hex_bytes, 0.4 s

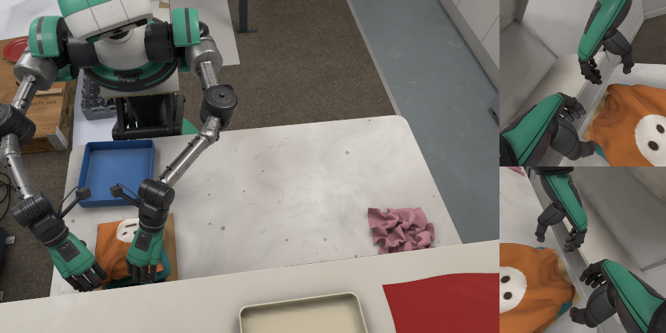R -374 944 289, -1 100 0, 68 0 -74, 52, tips 15 13 124, 21 80 125, 4 80 125, -12 81 122, -28 83 110. L -246 948 310, 1 100 1, 36 -1 93, 52, tips 14 -13 125, 21 -80 126, 4 -80 125, -13 -81 122, -28 -83 109. Base. Camera 1093, 1 85 53, 100 -2 0

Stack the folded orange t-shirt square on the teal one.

7A56226DF79B7FB83875A8008008008008008008008008008008008008008008007599A46E88708017CC754800800800800800800800800800800800800800800800800800800
